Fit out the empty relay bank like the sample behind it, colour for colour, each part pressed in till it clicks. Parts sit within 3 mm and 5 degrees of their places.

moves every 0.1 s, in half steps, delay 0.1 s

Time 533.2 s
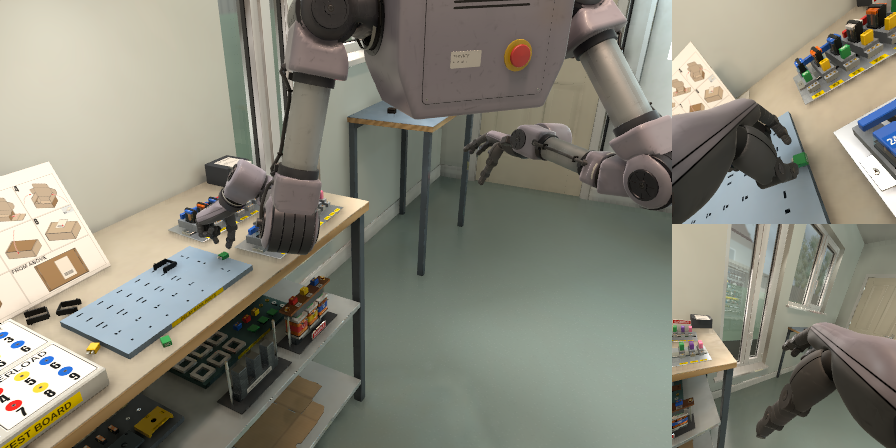C526 R586612560451581533492459591096t515488623i526605624m505606625r484606622l460602603e631578444 L420653531497600502591503459015t515475624i522432625m505457574r489460566l473462559e477597445

L500522500
L500510500
L500502500
hold
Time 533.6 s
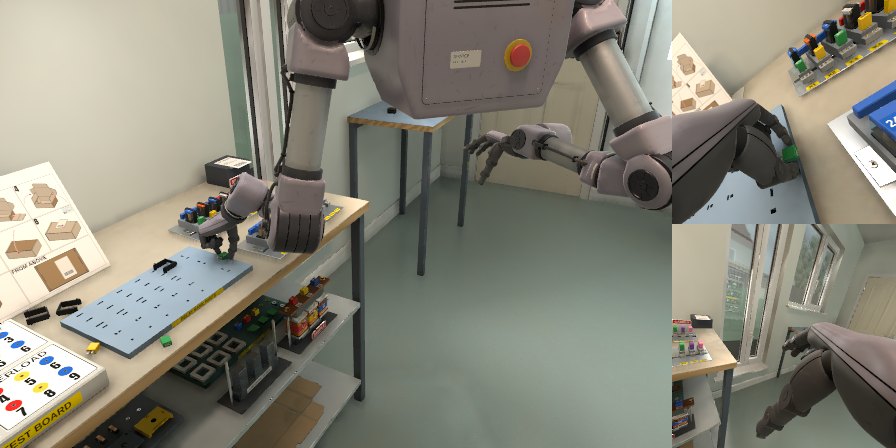C526 R586612560451581533492459591096t515488623i526605624m505606625r484606622l460602603e631578444 L420657531497600502591504458015t515475624i522432625m505457574r489460566l473462559e477597446

hold
hold
hold
L499500498
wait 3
Lt500499500i500501500
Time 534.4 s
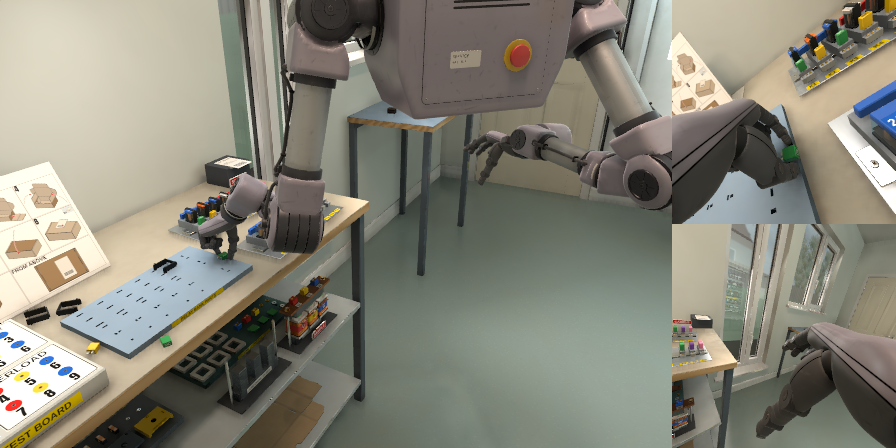C526 R586612560451581533492459591096t515488623i526605624m505606625r484606622l460602603e631578444 L420657531497600502591504459015t515475624i522432625m505457574r489460566l473462559e477597446

Lt500495500i500505500
hold
Lt500496500i500505500
Lt500496500i500505500
Li500505500
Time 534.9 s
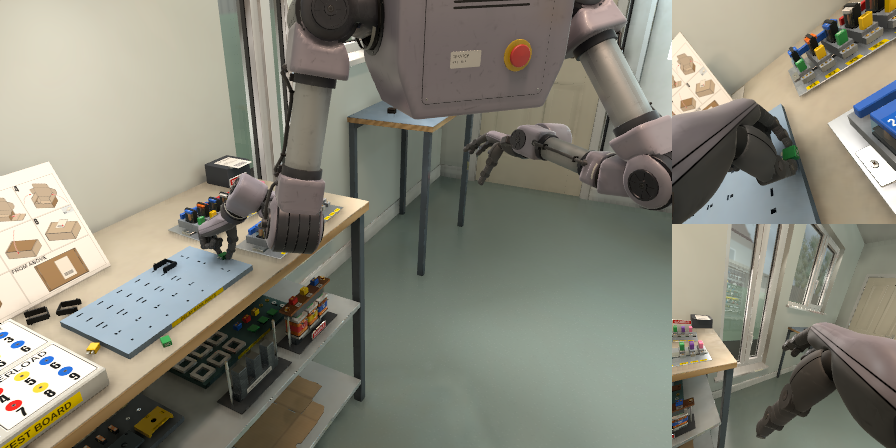C526 R586612560451581533492459591096t515488623i526605624m505606625r484606622l460602603e631578444 L420657531497600502591504459007t515469624i522438626m505457574r489460566l473462559e477597446

Lt500499500i500503500
Lt500496499i499505498m500500499
Lt501491497i500509496m500500497r500500497l500500498
Lt501487496i499512495
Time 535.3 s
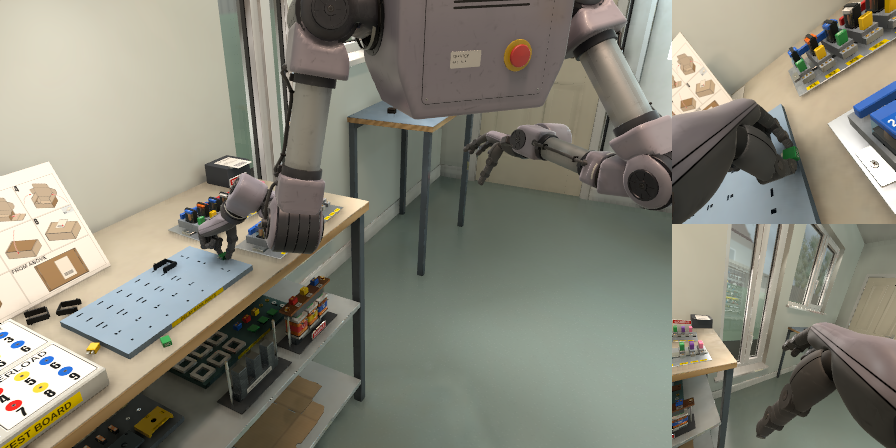C526 R586612560451581533492459591096t515488623i526605624m505606625r484606622l460602603e631578444 L420657531497600502591504459005t515468624i522440625m505457573r489460565l473462559e477597446

Li499511496m500500497r500500497l500500497
Lm500500497r500500497
Lt503488496i499511496m500500497l500500498
Lm500500497r500500497l500500498
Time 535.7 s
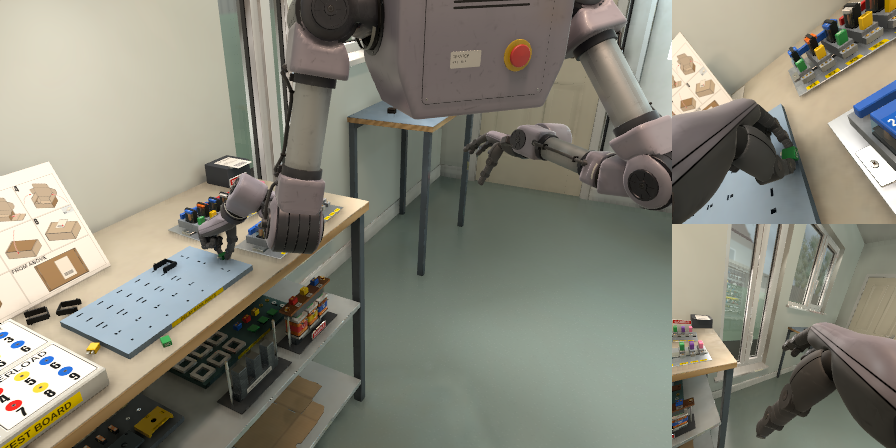C526 R586612560451581533492459591096t515488623i526605624m505606625r484606622l460602603e631578444 L420657531497600502591504459004t514467624i522440625m505457569r489460561l473462556e477597446

hold
Lt503489497m500500497r500499497l500499498
L500498500
L500486500m500500497r500499498l500499498
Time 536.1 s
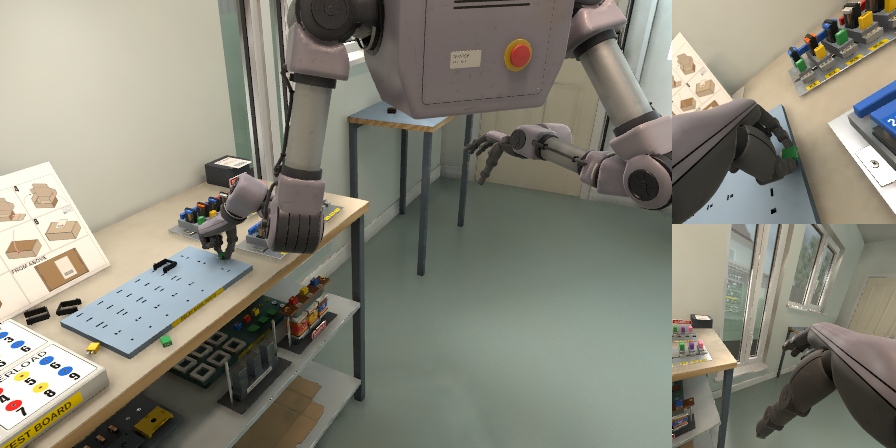C526 R586612560451581533492459591096t515488623i526605624m505606625r484606622l460602603e631578444 L420657531497600502591504459004t514467624i522440625m505457566r488459558l473462553e477597446

L499474496500498500500
L501470473500496500500
L504474442500492500500t503488497m500499499r500499499l500499499
L507486408499488498500
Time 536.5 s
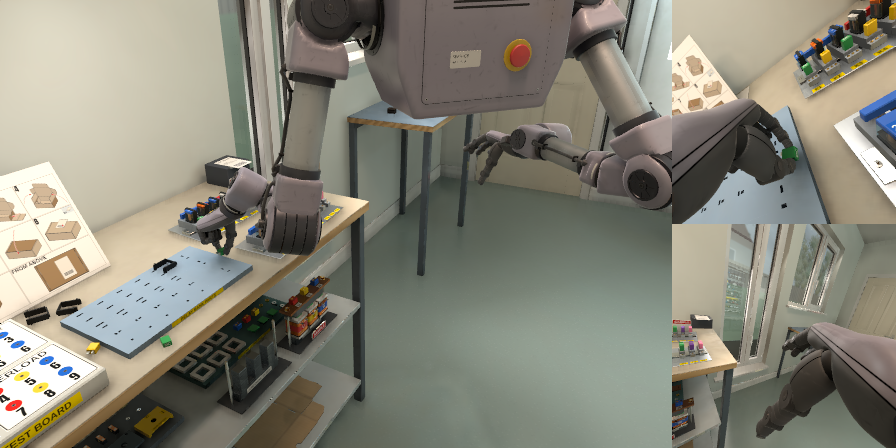C526 R586612560451581533492458591096t515488623i526605624m505606625r484606622l460602603e631578444 L420652528497600503592504460004t514468624i522440625m505457564r488459557l473461552e476596443

L508496391499484498500
L509512401500486500500
L506522427500490500500
L503526463500494500500
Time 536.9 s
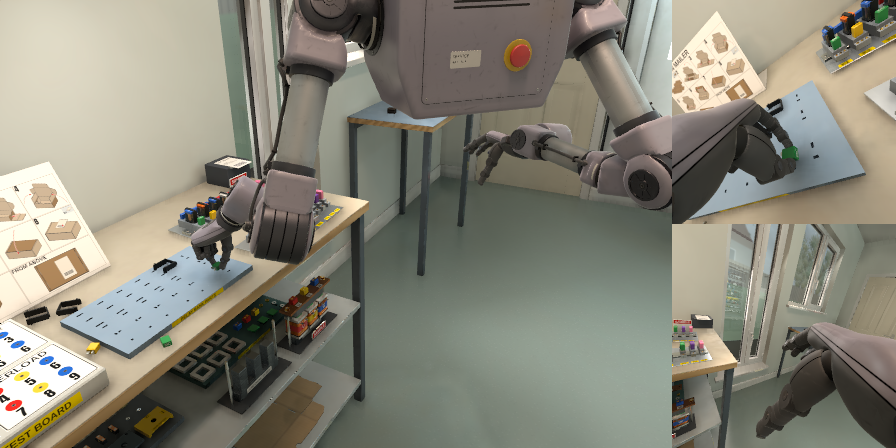C526 R586612560451581533492459591096t515488623i526605624m505606625r484606622l460602603e631578444 L422653506497600502595503470004t514467624i522440625m505456563r488458556l472460551e475588422

L500524487
L500518500
L501510502
L500504500
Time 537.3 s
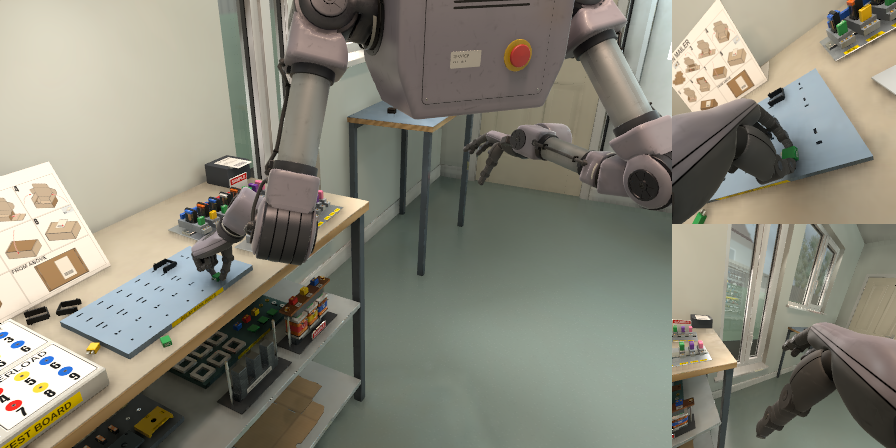C526 R586612560451581533492459591096t515488623i526605624m505606625r484606622l460602603e631578444 L422657505497600502596503471004t514467624i522440625m505456563r488458556l472460551e476588422

hold
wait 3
Lt502494498i499506498
Lt500499500i500501500
Lt500501500i500499500
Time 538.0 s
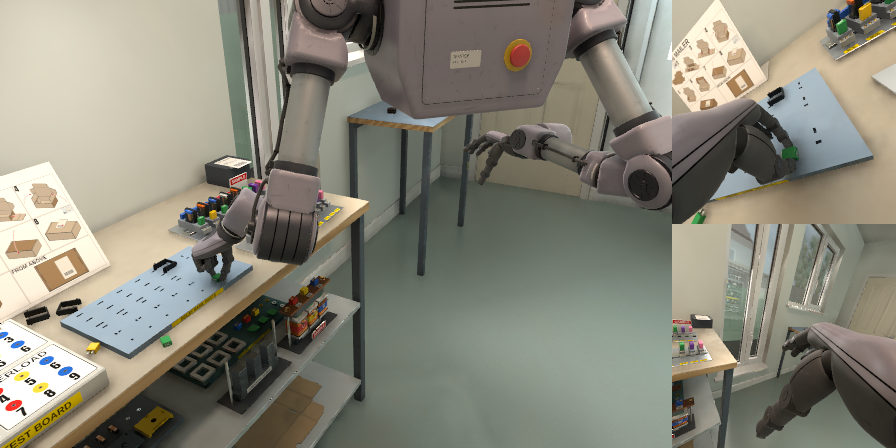C526 R586612560451581533492459591096t515488623i526605624m505606625r484606622l460602603e631578444 L422657505497600502596503471006t514468624i522440625m505456563r488458556l472460551e476588422

hold
Lt500501500i500499500
Lt500501500i500499500
Lt500505500i500495500m500500501
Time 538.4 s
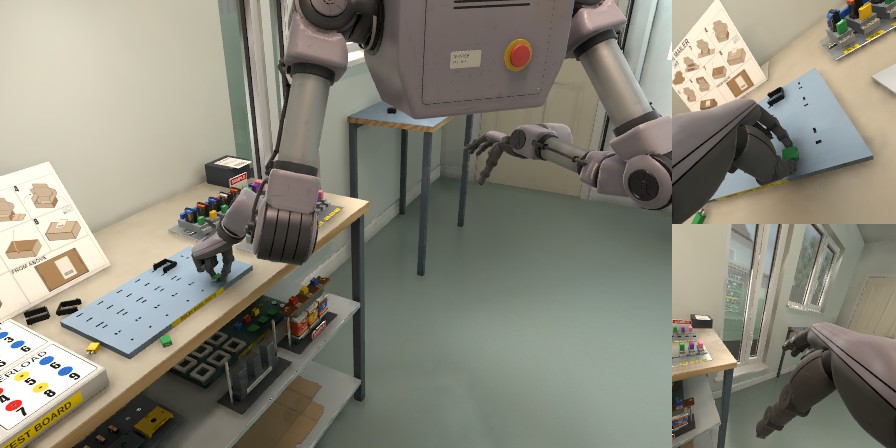C526 R586612560451581533492459591096t515488623i526605624m505606625r484606622l460602603e631578444 L422657505497600502596503471008t514470624i522438625m505456563r488458556l472460551e476588422

Lt501505500i501495500m500501505r500501505l500501504
Lm500500506r500502506
Li500498500m500500506r500502507l500501505
Lm500500506r500501505l500501504
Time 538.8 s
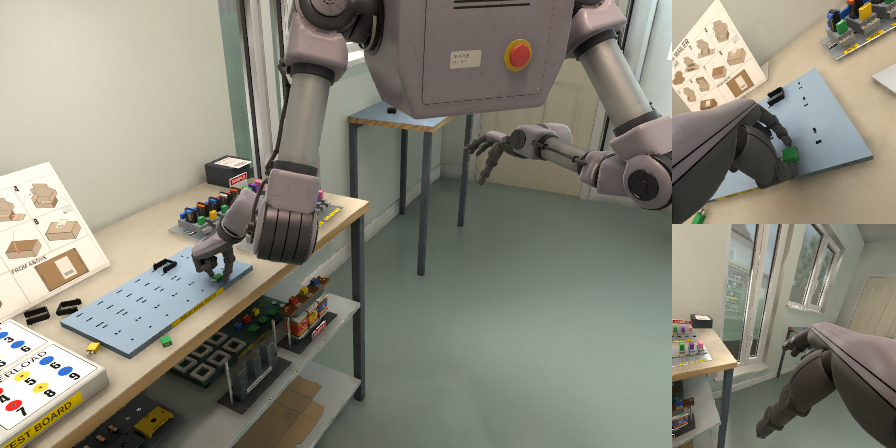C526 R586612560451581533492459591096t515488623i526605624m505606625r484606622l460602603e631578444 L422657505497600502596503471015t515474624i522433625m505456569r489460562l473461556e476588422

Li500499500l500501503
L500498500m500500503r500500502l500501502
hold
L500490500498500501500l500500501
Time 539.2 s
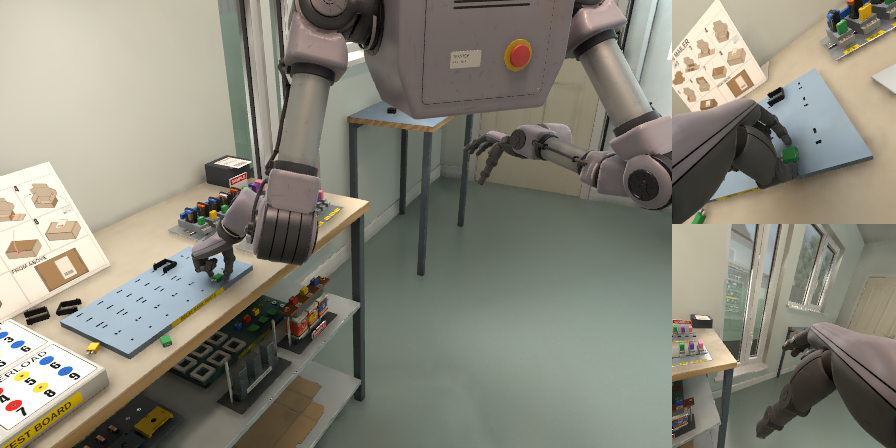C526 R586612560451581533492459591096t515488623i526605624m505606625r484606622l460602603e631578444 L422657505497600502596503471015t515475624i522432625m505456574r489460566l473463559e476588422

L500476500
L503466503485500507500
L504464507464500520500
L507472515451500528500
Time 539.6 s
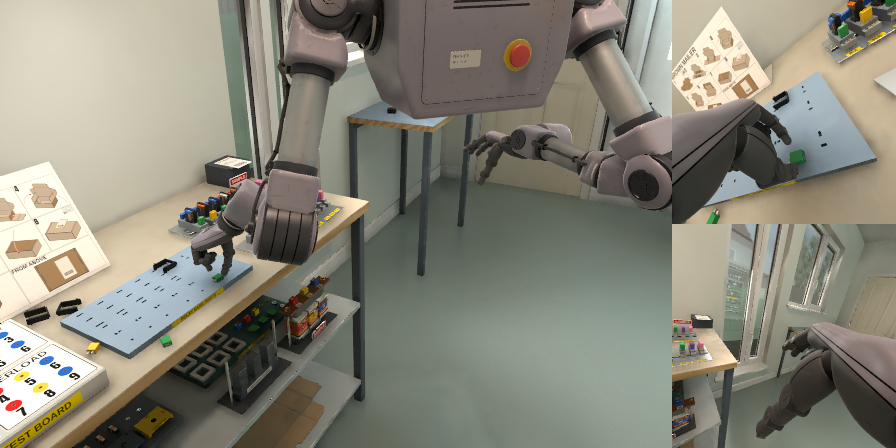C526 R586612560451581533492459591096t515488623i526605624m505606625r484606622l460602603e631578444 L422651504490599490595506471015t515475624i522432625m505456574r489460566l473462560e478591426

L507482515443500532500
L506492510442500533500
L507500512442500533500
L507506512445500531500
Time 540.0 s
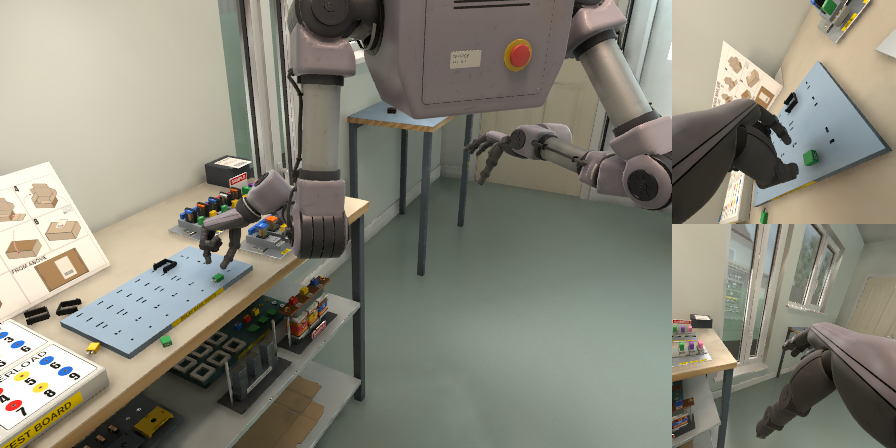C526 R586612560451581533492458591096t515488623i526605624m505606625r484606622l460602603e631578444 L423648506469583453593515466015t515475624i522432625m505456574r489460566l473462560e490599445

L506508510451500528500
L502506506465500521500
L501506502482500510500
L500504500493500504500
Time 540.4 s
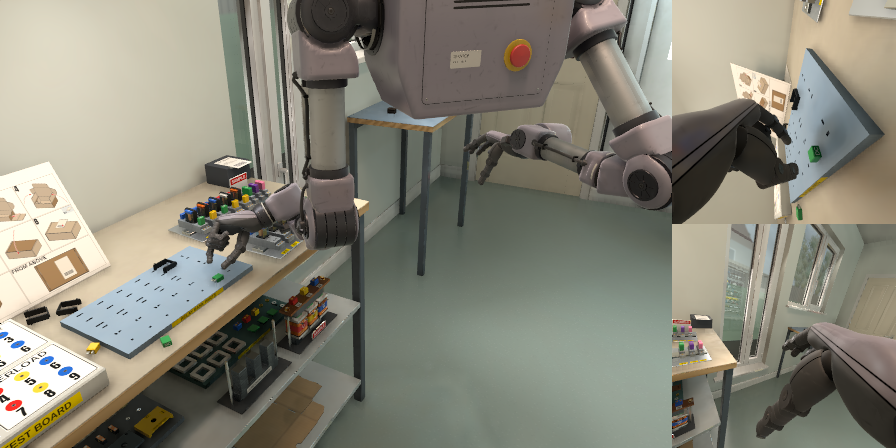C526 R586612560451581533492458591096t515488623i526605624m505606625r484606622l460602603e631578444 L423649506458562434590520462015t515475624i522432625m505456574r489460566l473462560e493600456

hold
hold
hold
L502520499500506500500
L503538497500510500500
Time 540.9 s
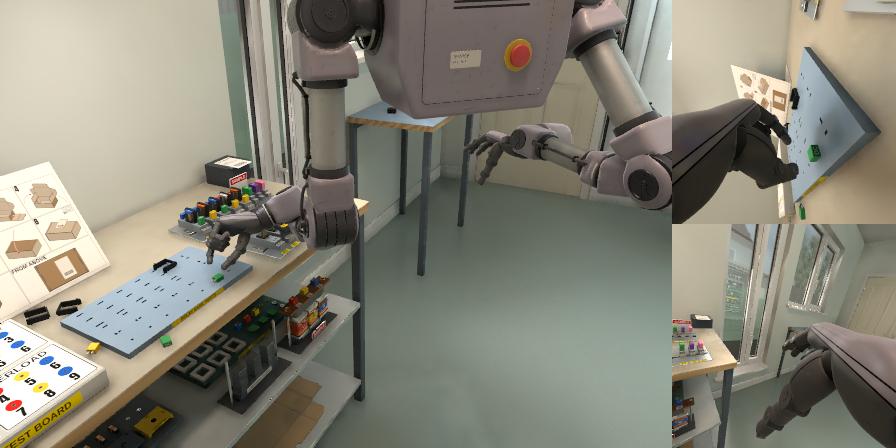C526 R586612560451581533492459591096t515488623i526605624m505606625r484606622l460602603e631578444 L423649506458561433590520461015t515475624i522432625m505456574r489460566l473462560e493600456

L503542497
L502534499
L498520501
L500510500
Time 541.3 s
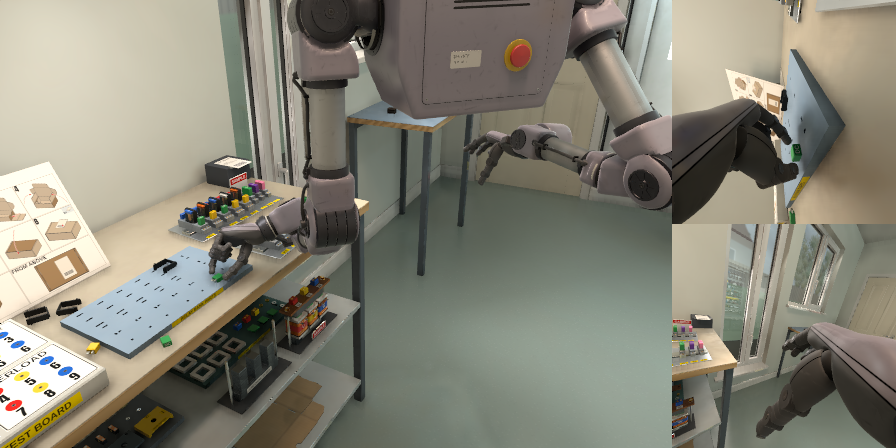C526 R586612560451581533492458591096t515488623i526605624m505606625r484606622l460602603e631578444 L424657506455561435588520458015t515475624i522432625m505456574r489460566l473462560e493600457

L500504500
hold
hold
Lt502497500i500503500
Lt502496500i500504500
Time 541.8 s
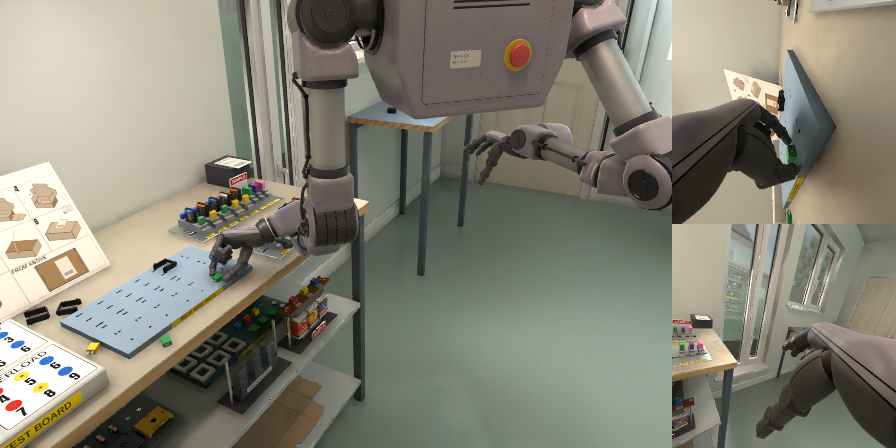C526 R586612560451581533492459591096t515488623i526605624m505606625r484606622l460602603e631578444 L424658506455561435588520458015t514474624i522433625m505456574r489460566l473462560e493600457

Li500504500
Lt501496500i499504500
Lt501496500i500504500
Li500505500
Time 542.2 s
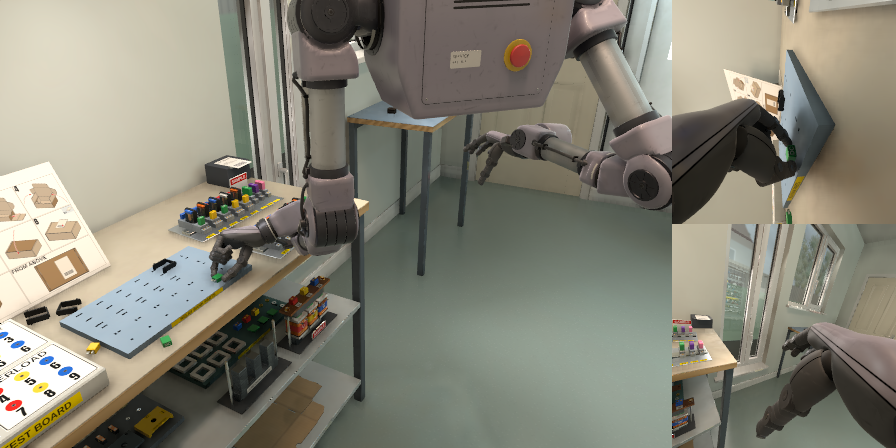C526 R586612560451581533492459591096t515488623i526605624m505606625r484606622l460602603e631578444 L424658506455561435588520458007t514469624i522438626m505456574r489460566l473462560e493600457

Lt501497500i500505500
Li500503499
Lt502491497i500509496m500500498r500499498l500500498
Lt502488496i499511495m500500497r500500497
